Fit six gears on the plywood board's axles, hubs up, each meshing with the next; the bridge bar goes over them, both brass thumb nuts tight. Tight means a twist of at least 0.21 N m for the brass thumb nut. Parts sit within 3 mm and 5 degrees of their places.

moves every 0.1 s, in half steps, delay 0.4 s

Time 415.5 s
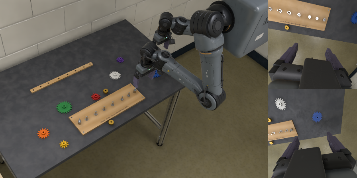C549 R570816597500600500577500563094e659770584 L546816535500600500577500563094e614767477

hold
B498502496
B494508484
B489517468
B485525454
B481531444
B479535436
B478537431
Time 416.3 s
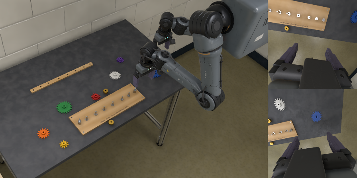C549 R572816596500600500580500560094e660770579 L545816536500600500580500560094e610767474

B478537431
B479535436
B481531443
B485525454
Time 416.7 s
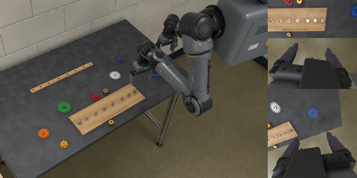C549 R579816592500600500590500543094e662770558 L541816539500600500590500543094e593767465

B489517468
B495509483
hold
hold
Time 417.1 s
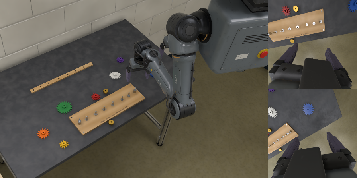C549 R584816588500600500596500526094e661770540 L537816541500600500596500526094e576767460

hold
hold
hold
hold
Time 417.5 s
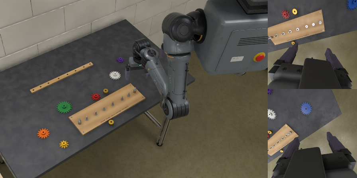C549 R585816587500600500597500523094e660770537 L537816543500600500597500523094e573767460

R500504500 L500504500
R500514500e500514500 L500514500e500514500
R500526500e500530500 L500526500e500530500
R502538499e500540500 L500538500e500540500
R500548500e500540500 L500548500e500540500
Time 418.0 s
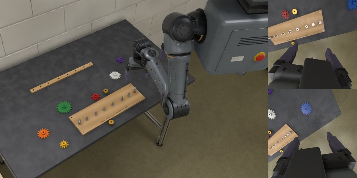C549 R585816587500600500597500523094e660770537 L537816543500600500597500523094e573767460

R500552500e500540500 L500552500e503540500
R500544500e500540500 L500544500e503540500
R500540500e500540500 L500538500e500540500
R500538500e500540500 L500538500e499540498
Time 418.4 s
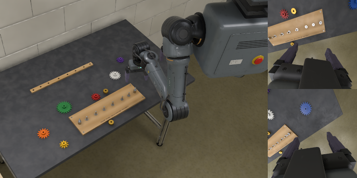C549 R585823587500600500597500523094e660777537 L537823543500600500597500523094e573774460

R500538500e500540500 L500538500e499540498
R500540500e500540500 L500540500e500540500
R500540500e500540500 L500540500e500540500
R500540500e500540500 L500540500e500540500
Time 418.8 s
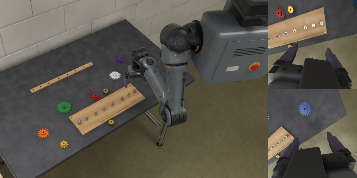C549 R585833587500600500597500523094e660786537 L537833543500600500597500523094e573783460

R500538500e500540500 L500538500e500540500
R500532500e500540500 L500534500e500540500
R500522500e498536501 L500522500e497536500
hold
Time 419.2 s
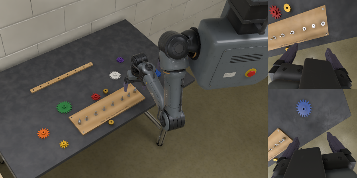C549 R585842587500600500597500523094e660795537 L537842542500600500597500523094e573792460

L500502500
hold
hold
hold
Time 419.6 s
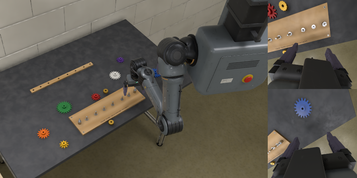C549 R585848587500600500597500523094e660803537 L537848542500600500597500523094e573799460

R531516475 L512506521500498500460
R562530446 L525514546500496500460
R579528432 L539520563500496500460
R577514433 L544522578500496500460
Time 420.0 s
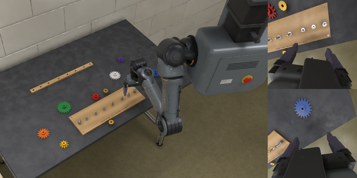C549 R585848587500600500597500523094e660802537 L537848542500600500597500523094e573799460

R576506438 L545522585500494500460
R577504436 L547522585502494499473
R577502433 L549522584502494499500
R571502439 L549522584
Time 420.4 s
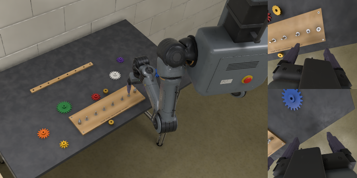C549 R598853576500600500597500523094e677806526 L543852554500600500597500526069e564803468

R543502464 L546522587500496500500
R514500489 L547522585500494500500
L545522585502494499500
L545522582502494499500
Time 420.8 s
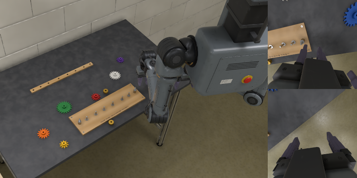C549 R615853561500600500597500523094e696805515 L554857572500600500595500531034e560806485

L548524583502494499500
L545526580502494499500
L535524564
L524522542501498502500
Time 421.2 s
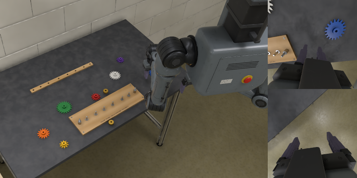C549 R619853558500600500597500523094e698804514 L564862592500600499594500534034e562806504

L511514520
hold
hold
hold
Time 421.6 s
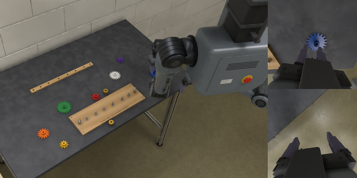C549 R619853559500600500597500523094e698804514 L573867607500600500593500538034e566802519

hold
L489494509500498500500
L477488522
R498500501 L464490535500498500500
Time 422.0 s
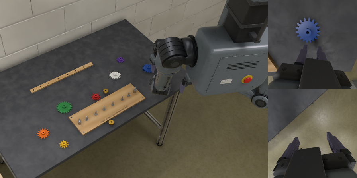C549 R619853558500600500597500523094e698804514 L574869609500600500592500538034e566802520

L458498537
L464506532
L477510522500498500500
L488508510
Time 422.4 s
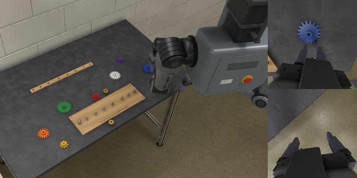C549 R619853558500600500597500523094e698804514 L570867612500600500592500539034e565800524

hold
hold
hold
L500510500
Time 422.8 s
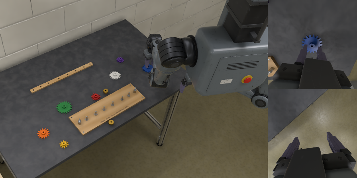C549 R619853558500600500597500523094e698804514 L563868618500600500592500540034e564798529

L500520500
L501520502
L501514502
L500508500
